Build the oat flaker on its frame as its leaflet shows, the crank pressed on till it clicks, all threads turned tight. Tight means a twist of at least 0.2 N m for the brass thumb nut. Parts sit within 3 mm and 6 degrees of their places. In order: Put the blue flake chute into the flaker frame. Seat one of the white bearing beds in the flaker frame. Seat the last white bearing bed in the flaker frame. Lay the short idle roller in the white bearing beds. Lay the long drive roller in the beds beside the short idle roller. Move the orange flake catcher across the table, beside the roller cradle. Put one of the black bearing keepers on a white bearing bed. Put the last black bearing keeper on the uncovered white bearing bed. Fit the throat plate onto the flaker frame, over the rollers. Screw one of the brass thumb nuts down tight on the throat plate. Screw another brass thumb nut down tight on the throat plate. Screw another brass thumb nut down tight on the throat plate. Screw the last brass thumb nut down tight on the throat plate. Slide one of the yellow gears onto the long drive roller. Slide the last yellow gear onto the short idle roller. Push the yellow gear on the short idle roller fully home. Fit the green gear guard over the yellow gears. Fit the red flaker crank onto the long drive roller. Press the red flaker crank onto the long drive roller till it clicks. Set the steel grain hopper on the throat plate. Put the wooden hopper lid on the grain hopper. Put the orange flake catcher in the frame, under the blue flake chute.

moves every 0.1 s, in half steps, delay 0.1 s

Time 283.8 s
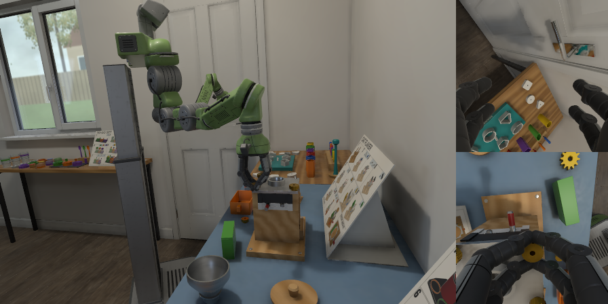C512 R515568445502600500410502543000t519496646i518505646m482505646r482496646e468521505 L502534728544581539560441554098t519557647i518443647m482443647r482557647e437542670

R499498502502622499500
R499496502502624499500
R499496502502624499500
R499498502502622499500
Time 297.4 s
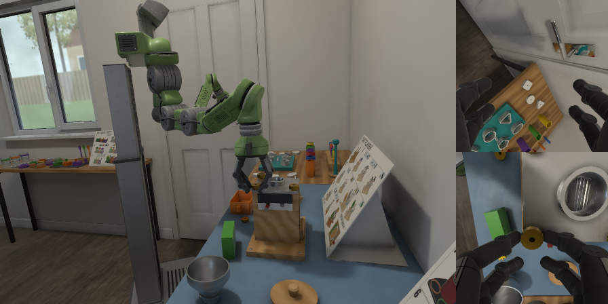C512 R514568441501600499597499477023t518481647i518520647m482518646r482482646e469525502 L502534728544581539560441554098t519557647i518443647m482443647r482557647e437541670

Rt500530483i500460475m500465477r500535478
Rt500530483i500459474m500473482r500527482
Rt500531482i500458472m500472480r500528480
Rt500531482i500457472m500471480r500529480
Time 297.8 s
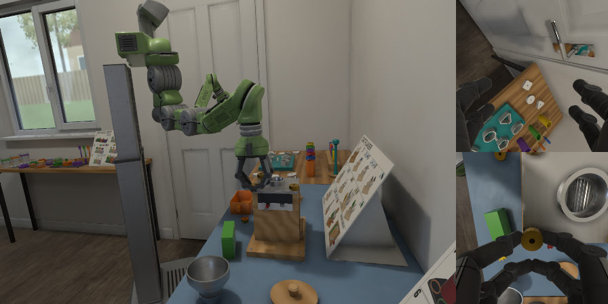C512 R514568441501600499597499477018t519483645i518517645m482504640r482495641e469525502 L502534728544581539560441554098t519557647i518443647m482443647r482557647e437541670

R496494499499508498500
R494494500499516498500
R492496500502530499500
R490496501502542499500
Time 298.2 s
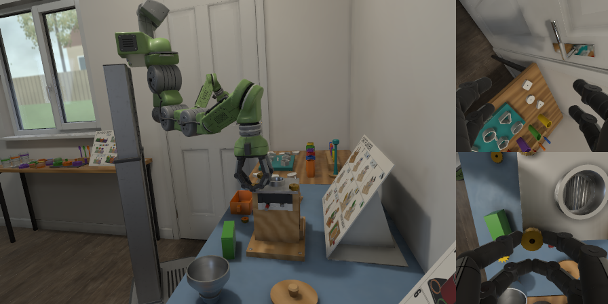C512 R513568442502600499595498469018t519484645i518517645m482504641r482495641e469525502 L502534728544581539560441554098t519557647i518443647m482443647r482557647e437541670

R490496501500548500500
R490496501500550500500
R490496503500550500500
R488496503500550500500
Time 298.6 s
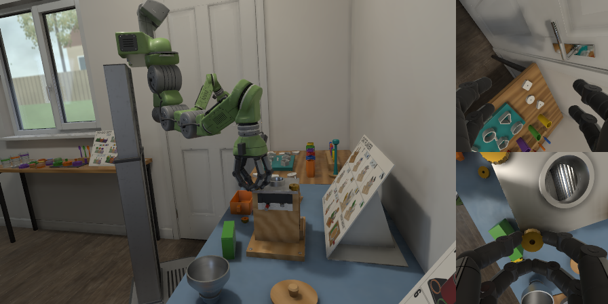C512 R513568442502600500580499440018t518484645i518517645m482504641r482495641e468527503 L502534728544581539560441554098t519557647i518443647m482443647r482557647e437541670

R488496503500552500500
R488496503500552500500i500456471
R486496502500552500500
R484496500500548500500t499527485
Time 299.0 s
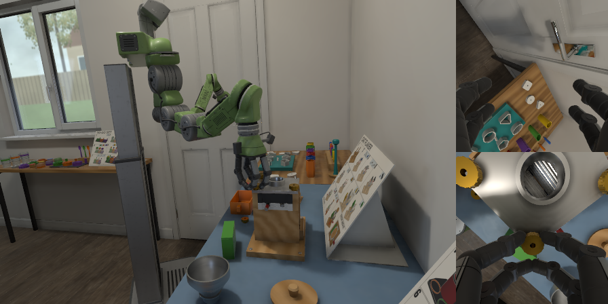C512 R513568444502600500555499416013t519487644i518516645m482504641r482495641e468530503 L503535728543581539560442554098t519557647i518443647m482443647r482557647e437541670

R482496494500532500500
R477496492i500463474
Rt499517490i500464475m500467478r500532478
Ri500464474
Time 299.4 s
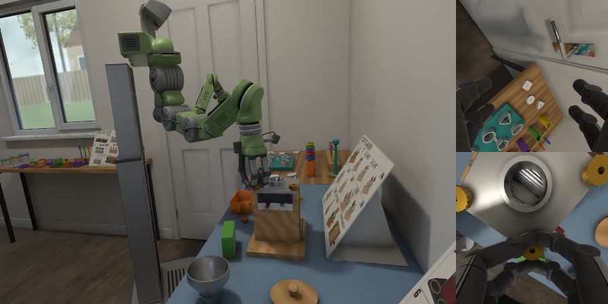C512 R514568445503600500539499408000t519499639i518508643m482504641r482495641e468531504 L503535728543581539561442554098t519557647i518443647m482443647r482557647e437541670

R473496491499496502500t499482508i500510504m500514506r500487506
R476498486497466503500t499476507i500515503m500520505r500481505
R478500481497436503500t499475507i500516502r500482504
R485506483499418502500t498477506i500512501r500488502
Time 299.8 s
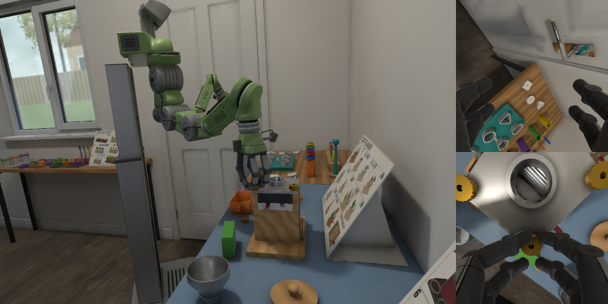C512 R513566444503600499553498415014t520488643i518518646m482516646r482484645e468530503 L503535728544581539561442554098t519557647i518443647m482443647r482557647e437541670

R501510487499412502500t498485503i500504500
R514502492498412501500t499498500
R518500497498418501500t500504499i500499500
R511496501498448501500t500506499
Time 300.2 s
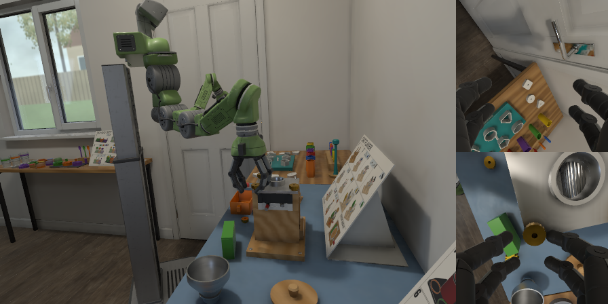C512 R512568441502600500592499461038t518471647i518525647m482523646r482476647e468527502 L502534727544581539561441554098t519557647i518443647m482443647r482557647e437541670

R499496502498480501500
hold
R494498500499500498500
hold
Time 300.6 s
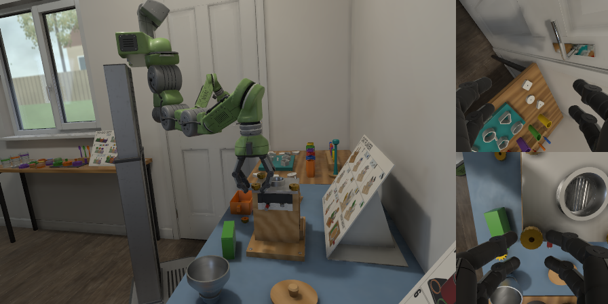C512 R514568441501600499597499477033t518476646i518524647m482524646r482476647e469526502 L502534728544581539560441554098t519557647i518443647m482443647r482557647e437541670

hold
hold
hold
Rt500504500i500495500m500495500r500505500
